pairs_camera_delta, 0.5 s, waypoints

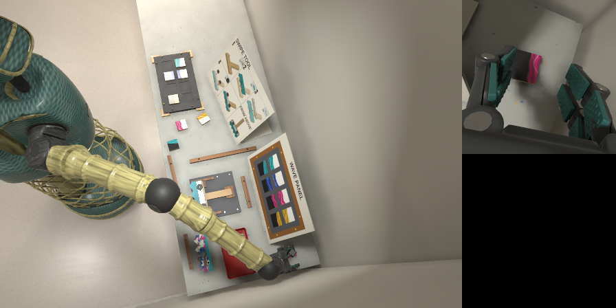R 251 442 1489, 49 9 87, 31 91 -27, 65. Base. Camera 1601, 7 -33 -94

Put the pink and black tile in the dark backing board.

position x=+21 y=-4 z=+10 rotation rx=-0.2 ry=+0.5 rz=-0.1 | base forward=+0 left=+0 turn_left=+0.0
